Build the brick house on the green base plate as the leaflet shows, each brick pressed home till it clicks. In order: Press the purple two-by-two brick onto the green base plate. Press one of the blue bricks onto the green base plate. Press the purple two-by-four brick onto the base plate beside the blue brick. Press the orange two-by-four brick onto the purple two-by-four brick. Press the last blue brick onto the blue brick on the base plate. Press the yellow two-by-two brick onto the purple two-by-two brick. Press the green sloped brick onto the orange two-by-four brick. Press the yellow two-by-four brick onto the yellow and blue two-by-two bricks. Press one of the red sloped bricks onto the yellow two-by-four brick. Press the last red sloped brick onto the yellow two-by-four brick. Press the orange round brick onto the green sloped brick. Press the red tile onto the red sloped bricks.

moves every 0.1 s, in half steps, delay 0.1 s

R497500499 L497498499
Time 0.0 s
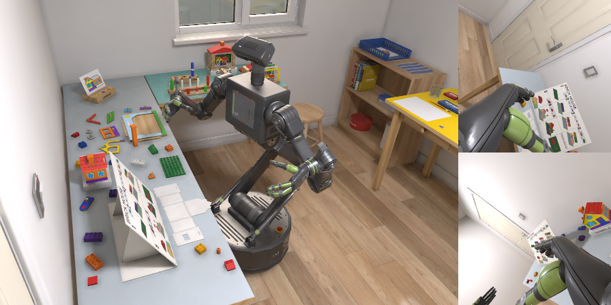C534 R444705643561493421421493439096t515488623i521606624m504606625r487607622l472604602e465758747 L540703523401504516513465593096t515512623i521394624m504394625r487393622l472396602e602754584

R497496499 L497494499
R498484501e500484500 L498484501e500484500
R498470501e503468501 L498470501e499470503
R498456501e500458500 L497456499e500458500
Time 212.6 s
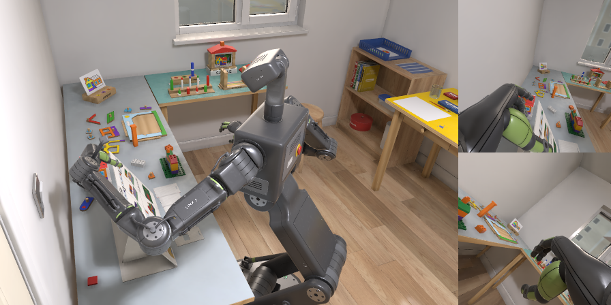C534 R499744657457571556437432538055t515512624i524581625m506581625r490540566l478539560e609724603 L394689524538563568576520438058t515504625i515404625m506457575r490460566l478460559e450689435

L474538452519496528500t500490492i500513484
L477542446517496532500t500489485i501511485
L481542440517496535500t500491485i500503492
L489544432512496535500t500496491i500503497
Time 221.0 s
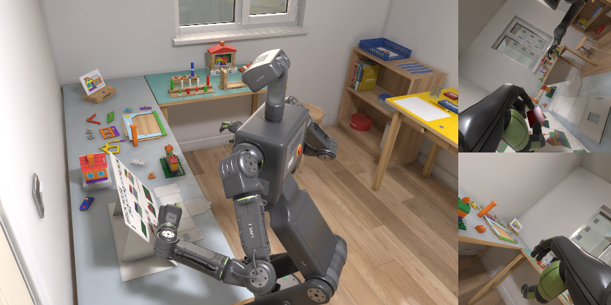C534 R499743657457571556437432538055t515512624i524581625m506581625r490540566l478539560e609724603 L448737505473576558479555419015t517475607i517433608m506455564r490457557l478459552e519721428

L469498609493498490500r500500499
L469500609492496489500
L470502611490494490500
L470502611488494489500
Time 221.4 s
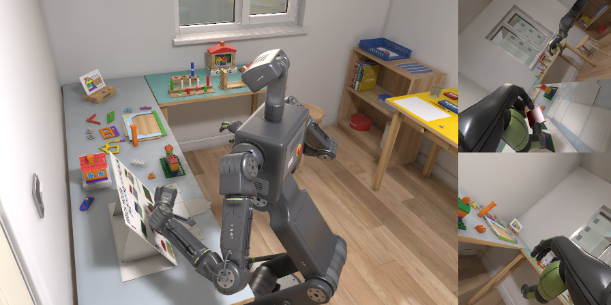C534 R499743657457571556437432537055t515512624i524581625m506581625r490540566l478539560e609724603 L442738525478581554484551416016t517475607i517433608m506455563r490457556l478459551e503724429

L471502613488492489500
L473504611488490489500
L477506611488488489500
L479506614483486490500
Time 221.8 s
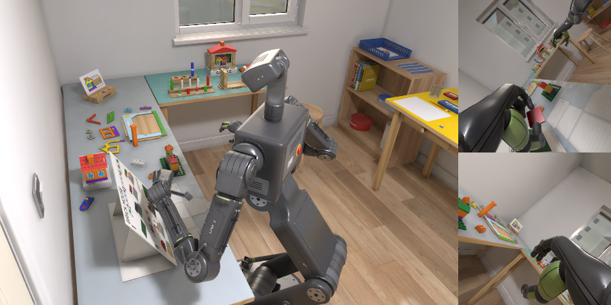C534 R499744657457571556437432538055t515512624i524581625m506581625r490540566l478539560e609724603 L437739551482588544494543410016t517475607i517433608m506455563r490457556l478459551e478732449

L482506615482486491500
L486506617482484491500
L491508616479482490500
L494508614477480492500
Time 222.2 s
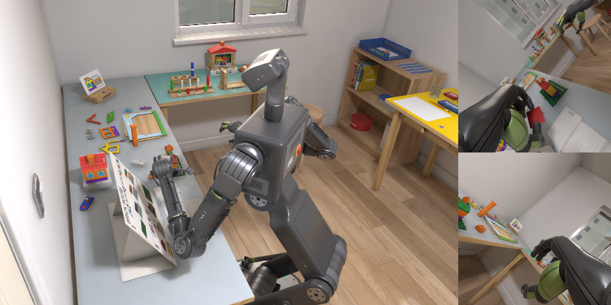C534 R499744657457571556437432538055t515512624i524581625m506581625r490540566l478539560e609724603 L435741576485595529507530405016t517475607i517433608m506455563r490457556l478459551e467736478

L497510614478480493500e469480627
L501514614478478496500e455458614
L501516614476478497500e457446613
L500516605477478499500e480448619
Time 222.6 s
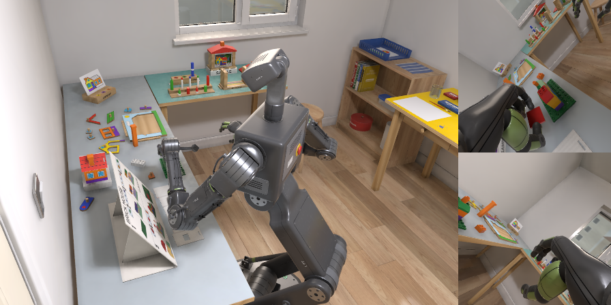C534 R499744657457571556437432538055t515512624i524581625m506581625r490540566l478539560e609724603 L435744600486599510523513403016t517475607i517433608m506455563r490457556l478459551e459729504

L503516593480480499500e493450605
L504516573483484500500e491448582
L501516548488488501500e486454554
L499512527494492502500e489470530
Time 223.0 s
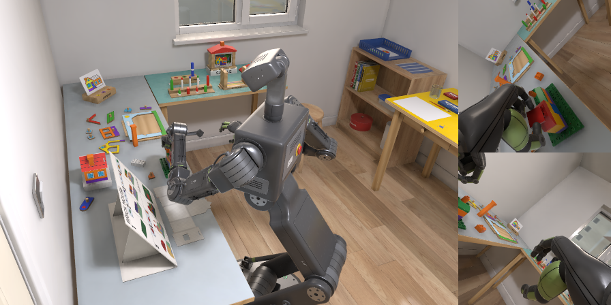C534 R499744657457571556437432538055t515512624i524581625m506581625r490540566l478539560e609724603 L436747615486599496533501406016t517475607i517433608m506455563r490457556l478459551e458721520

Lt500496498i501506498
L500500500500500500500t500498499i501504499m500501501r500500501
Lm500501502r500501502l501501501
Lm500501503r500501503l501501502
